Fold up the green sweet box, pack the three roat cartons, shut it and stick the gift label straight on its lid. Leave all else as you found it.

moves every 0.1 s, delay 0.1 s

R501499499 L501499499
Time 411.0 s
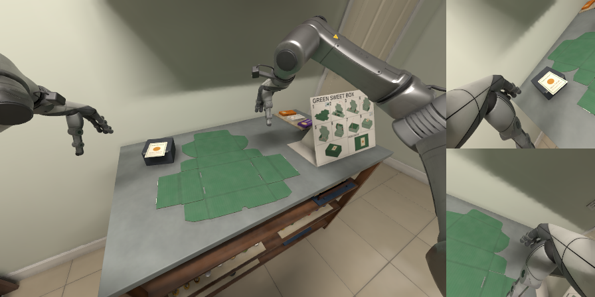C537 R536554380500600500498500600104t509490633i525612635m507613635r489613631e610532317 L399561350500600500502500400104t509510633i525388635m506387635r489387631e350559268

B498496503
B494487509
B488474519
B483461528
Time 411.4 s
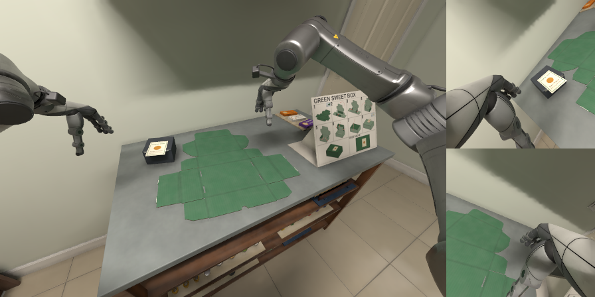C537 R537554379501600499498501600104t509490633i525612635m507613635r489613631e611532316 L399561349500600499502499400104t509510633i525388635m506387635r489387631e350559270

B479451535
B476444539
B475442541
B475442542
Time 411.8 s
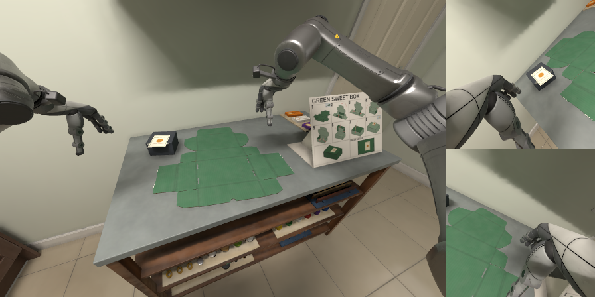C536 R537553380500600500498500600104t509490633i525612635m507613635r489613631e611532317 L399561350500600500502500400104t509510633i525388635m506387635r489387631e350559268

B477446539
B480453534
B484463527
B489475518
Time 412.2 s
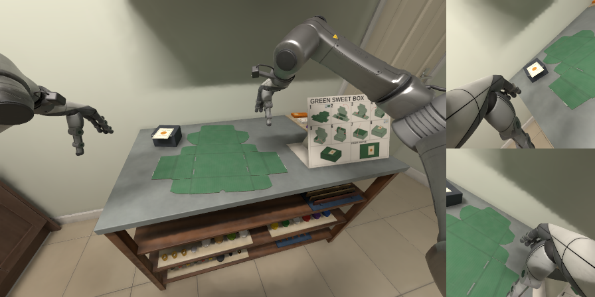C536 R536554380500600500497500600104t509490633i525612635m507613635r489613631e609532317 L398561350500600500502500400104t509510633i525388635m506387635r489387631e348559270

B495488508
hold
hold
hold
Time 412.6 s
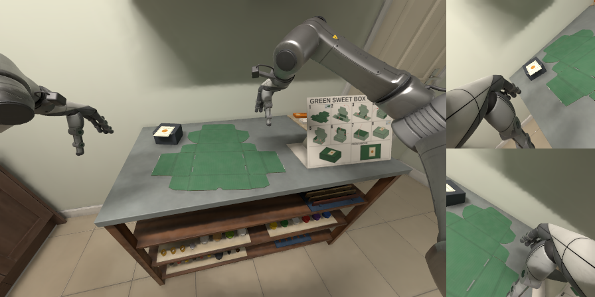C537 R536554380500600500497500600104t509490633i525612635m507613635r489613631e610532317 L399561350500600500502500400104t509510633i525388635m506387635r489387631e350559268

hold
hold
hold
hold
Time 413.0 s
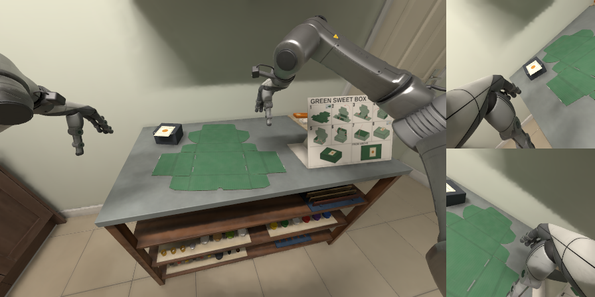C537 R536554380500600500498500600104t509490633i525612635m507613635r489613631e610532317 L399561350500600500502500400104t509510633i525388635m506387635r489387631e350559268

hold
hold
hold
R501497499 L501497499
R501493499e499495501 L501493499e501495502
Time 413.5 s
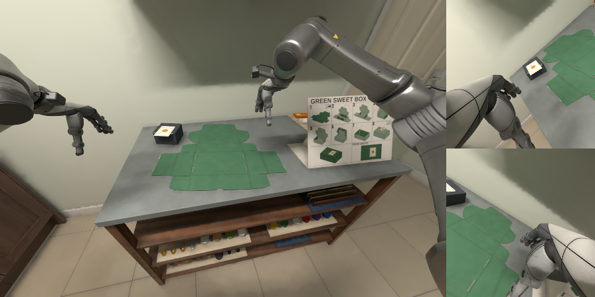C537 R536553380500600500498500600104t509490633i525612635m507613635r489613631e610532317 L399561350500600500502500400104t509510633i525388635m506387635r489387631e350559268

R501488499e499489501 L501488499e501489502
R501483498e499484501 L501483498e501484501
R501480498e499481501 L501479498e501481502
R501475499e498478501 L500474499e501477502
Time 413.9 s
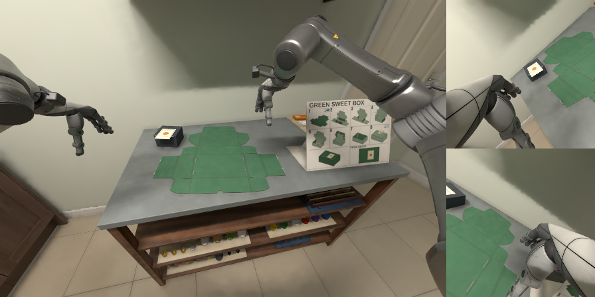C537 R536554380500600500498500600104t509490633i525612635m507613635r489613631e610532317 L399561350500600500502500400104t509510633i525388635m506387635r489387631e350559268

R501472499e497476501 L500471499e501475504
R501475499e498479501 L501475499e501479504
R501479499e499481501 L501479499e501481503
R501480499e499481501 L501480499e501481502
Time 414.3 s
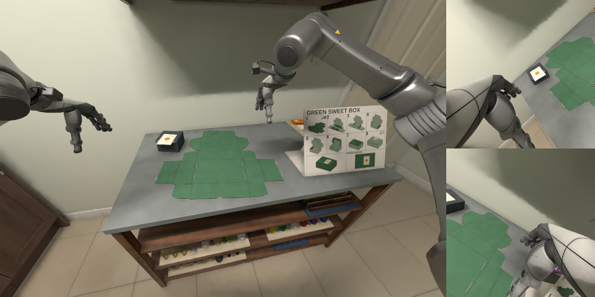C537 R537552380500600500498500600104t509490633i525612635m507613635r489613631e610532317 L399559350500600500502500400104t509510633i525388635m506387635r489387631e350559268

R501480499e499481501 L501479499e501481502
R500478498e499481501 L501478498e501480502
R500479498e499481501 L501478498e501480502
R501477499e498480501 L501477499e501480503
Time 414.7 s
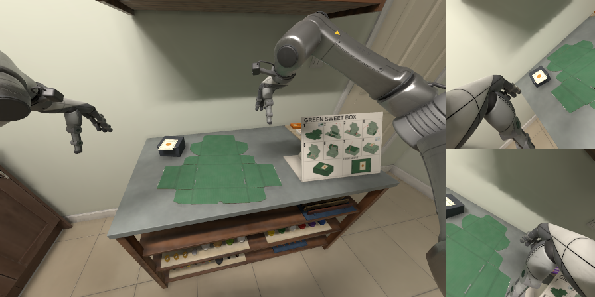C537 R536552380500600500497500600104t509490633i525612635m507613635r489613631e610531317 L399559350500600500502500400104t509510633i525388635m506387635r489387631e350558268

R501480499e499482501 L501480499e501482503
R501480499e499482501 L501480499e501482502
R501480499e499482501 L501480499e501481502
R501481499e499483501 L501481498e501483502
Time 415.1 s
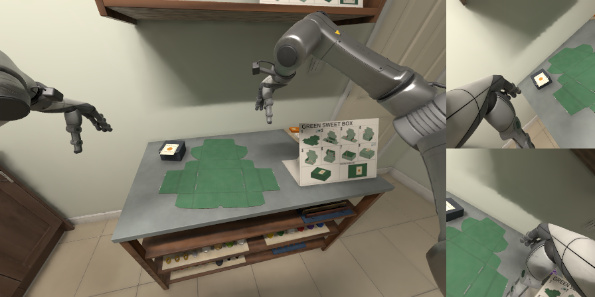C537 R536551380500600500497500600104t509490633i525612635m507613635r489613631e610531317 L399559350500600500502500400104t509510633i525388635m506387635r489387631e350557268

R501481499e499483501 L501481498e501483502
R501481499e499482501 L501480499e501482502
R501480498e499481501 L501479499e501481502
R501479498e499481501 L501478499e501481502
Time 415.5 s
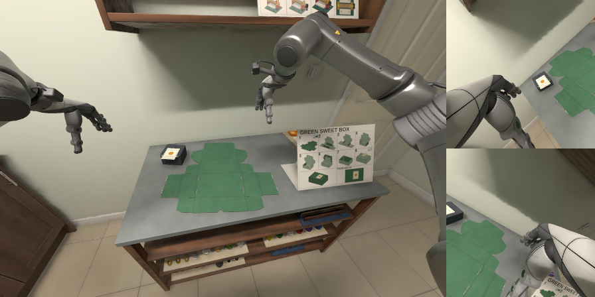C537 R536552380500600500498500600104t509490633i525612635m507613635r489613631e610531317 L399559350500600500502500400104t509510633i525388635m506387635r489387631e350558268

R501477499e499480501 L501477498e501480502
R501478499e499480501 L501478498e501479502
R501477499e499479501 L501477499e501479502
R501477498e499479501 L500477499e501479503
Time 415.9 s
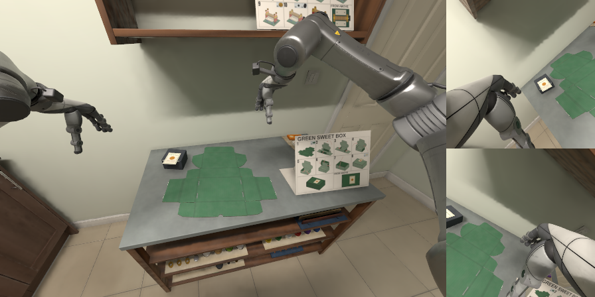C537 R536552380500600500497500600104t509490633i525612635m507613635r489613631e610531317 L399559349500600500502500400104t509510633i525388635m506387635r489387631e350558268

R501477499e499479501 L501477499e501479502
R501478499e499479501 L501477498e501479502
R501477499e499479501 L501476498e501478502
R501479498e499480501 L501479499e501480502
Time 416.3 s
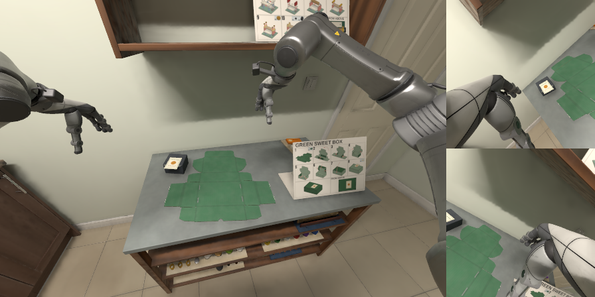C537 R536552380500600500497500600104t509490633i525612635m507613635r489613631e610532317 L399559349500600500502500400104t509510633i525388635m506387635r489387631e350559268

R501483498e500482501 L501483499e501483501
R501488499e500487501 L501487499e501488501
R501493499 L501492498e501493502
hold
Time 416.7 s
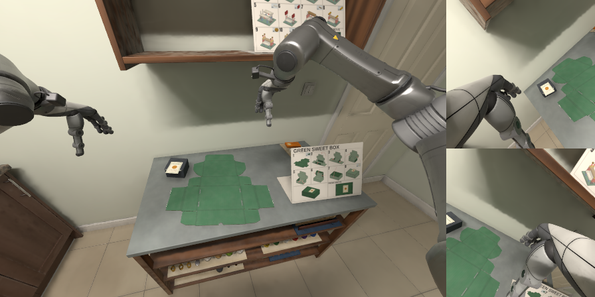C536 R536554380500600500497500600104t509490633i525612635m507613635r489613631e611532317 L399561349500600500502500400104t509510633i525388635m506387635r489387631e350559268

hold
hold
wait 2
Rt501511503i500507497m500503500 L501498499
Rt506539505i502519491m500515498r499507498
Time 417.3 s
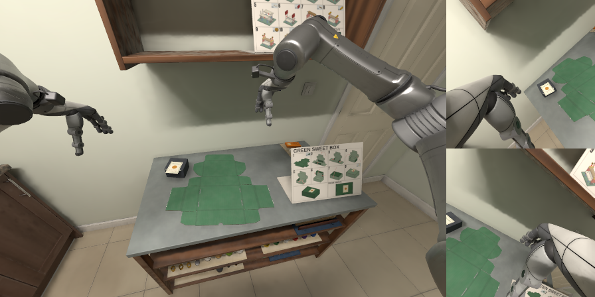C537 R536553380500600500497500600104t509492634i525614634m507613635r489613631e610532317 L399561349500600500502500400104t509510633i525388635m506387635r489387631e350559268

Rt513575495i503532480m499529492r497519493
Rt518596470i503530478m498539483r494535481
Rt516575463i502523480m498535479r494531480
Rr496516488
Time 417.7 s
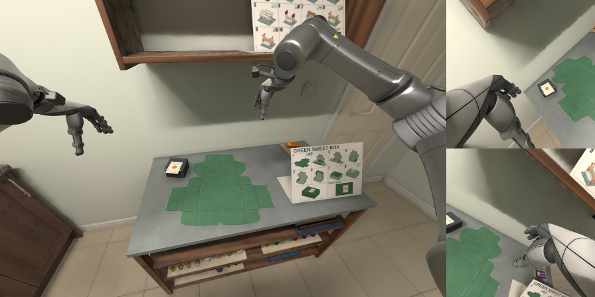C537 R536553380500600500498500600047t527590615i528650610m505656619r483647615e610532317 L399561350500600500502500400104t509510633i525388635m506387635r489387631e350559268

Ri500503496m500508492r498507494
Rt501503497i501498502m500496504r499502498
Rt499497501i502488511m500449525r501478514
Rt498489502i502475520m501395506r505418516
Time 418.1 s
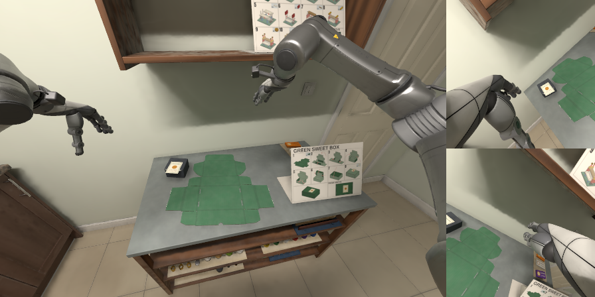C537 R536553380500600500497500600036t530604602i529652608m505659617r481652610e610532317 L399561349500600500502500400104t509510633i525388635m506387635r489387631e350559268

Rt497483500i502471520m501393454r508392475
Rt498487500i501479512m501438433r506421439
Rt499492499i500489505
Rt500497498m500500486
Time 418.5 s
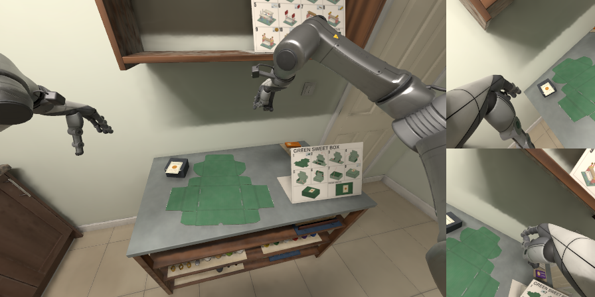C537 R536553380500600500498500600000t528589602i531621630m506543577r489539579e610532317 L399561349500600500502500400104t509510633i525388635m506387635r489387631e350559268

Rt500497500i500498501m500501495r500500493
Rm500500497r500501495
Lt500503499i500495498m500498499
Lt498512495i500488494m500490495r500495497
